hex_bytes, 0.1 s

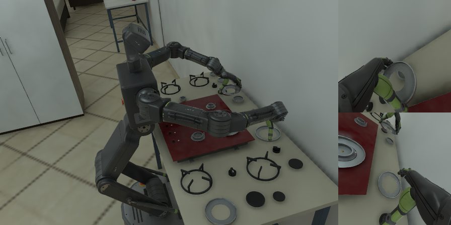R 397 902 1097, 1 100 2, 20 -2 98, 96, tips 15 -30 112, 21 123 113, 4 124 114, -13 124 110, -29 120 89. L 285 897 1519, 2 100 0, -95 2 -31, 96, tips 15 23 117, 21 -115 119, 4 -114 120, -13 -109 121, -28 -104 102. Base. Camera 983, -6 56 83, 99 11 0

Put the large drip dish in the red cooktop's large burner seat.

7EB85181880080080000080080080080080080080080080080080080080080080082985F7E2800800800000800800800800800800800800800800800800800800800800800800
